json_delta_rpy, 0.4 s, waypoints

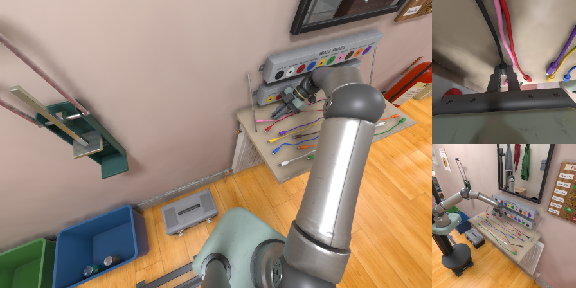R 569 266 896, -47 35 -81, -60 -80 0, 11. Camera -13 190 1476, 42 31 -85, 59 -81 0

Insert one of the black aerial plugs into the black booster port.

{"arm": {"position": {"x": 1.5, "y": -0.3, "z": 0.5}, "rotation": {"roll": 0.2, "pitch": -0.4, "yaw": -0.1}, "grip": 0.24}}
